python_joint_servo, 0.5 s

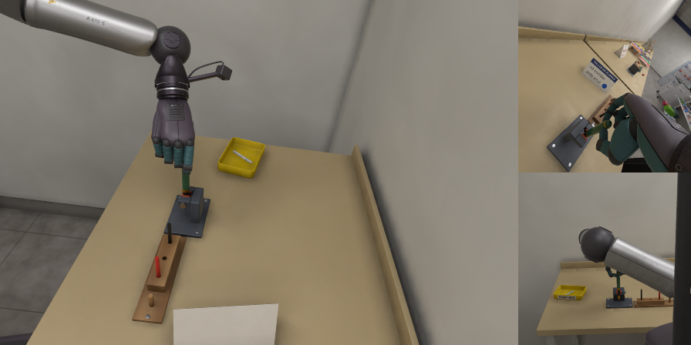R joints -59 66 -65 73 18 75 96, 583 127 138, 1 -5 -100, 1 -100 5, 3, tips 17 33 107, 19 58 108, 6 45 63, -10 43 56, -22 41 51. Torso joints 729. Camera 566 -447 582, 23 76 -61, 97 -20 12
arm.servo_j([-1.026, 1.153, -1.136, 1.267, 0.305, 1.317, 1.668])
arm.gripper.move(0.003)
arm.move_thumb(0.017, 0.033, 0.107)
arm.move_index(0.019, 0.058, 0.108)
arm.move_middle(0.006, 0.045, 0.063)
arm.move_ring(-0.010, 0.043, 0.056)
arm.move_little(-0.022, 0.041, 0.051)
torso.move(0.729)

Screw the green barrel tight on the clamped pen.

arm.servo_j([-0.684, 1.298, -1.091, 0.766, 0.576, 2.005, 2.403])
arm.gripper.move(0.000)
arm.move_thumb(0.019, 0.046, 0.100)
arm.move_index(0.021, 0.045, 0.100)
arm.move_ring(-0.011, 0.043, 0.056)
arm.move_little(-0.021, 0.041, 0.051)
